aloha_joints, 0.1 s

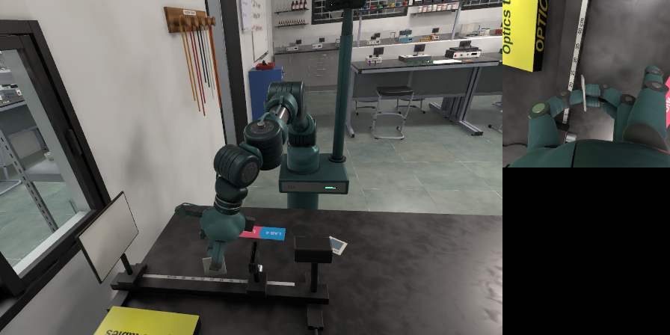R joints 8 52 53 30 58 131, 785 -210 957, 20 -29 -94, -96 -26 -12, 0, tips 0 -13 128, 35 91 139, 12 4 130, -12 4 130, -35 93 137. Camera 1201 -7 1437, -86 -19 -47, -17 98 -9
[0.134, 0.903, 0.918, 0.515, 1.011, 2.284, 0.00, 0.000, -0.013, 0.128, 0.035, 0.091, 0.139, 0.012, 0.004, 0.130, -0.012, 0.004, 0.130, -0.035, 0.093, 0.137]

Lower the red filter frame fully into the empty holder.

[0.137, 0.839, 0.920, 0.483, 1.055, 2.077, 0.00, 0.000, -0.008, 0.125, 0.035, 0.086, 0.142, 0.012, 0.000, 0.128, -0.012, 0.000, 0.127, -0.035, 0.087, 0.141]
